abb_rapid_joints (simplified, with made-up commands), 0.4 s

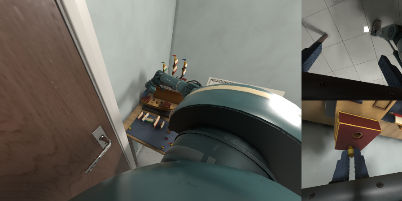R joints 41 56 -34 49 -82 69 -76, 543 -507 123, 42 41 -81, -74 68 -3, 11. L joints 82 132 -136 136 50 -53 16, 76 426 76, -1 1 -100, -1 -100 -1, 110. Torso joints 490. Base. Head -49 41. Camera 85 -63 626, 49 -57 -66, -75 -66 0
T_ROB_R: MoveAbsJ [41.0,56.3,-33.6,48.6,-82.4,68.8,-75.6], v10, fine, tool0;
T_ROB_R: g_MoveTo 10.7;
T_ROB_L: MoveAbsJ [81.8,131.9,-136.0,135.8,50.1,-52.8,15.6], v10, fine, tool0;
T_ROB_L: g_MoveTo 110.0;
Set_torso [490.0];
Set_base [0.0,0.0,0.0];
Set_head [-48.9,41.4];

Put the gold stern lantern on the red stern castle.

T_ROB_R: MoveAbsJ [41.0,55.7,-33.7,47.5,-82.4,68.4,-76.5], v20, fine, tool0;
T_ROB_R: g_MoveTo 7.8;
T_ROB_L: MoveAbsJ [81.8,131.8,-136.0,135.9,50.1,-52.9,15.7], v10, fine, tool0;
Set_base [-0.2,0.0,0.0];
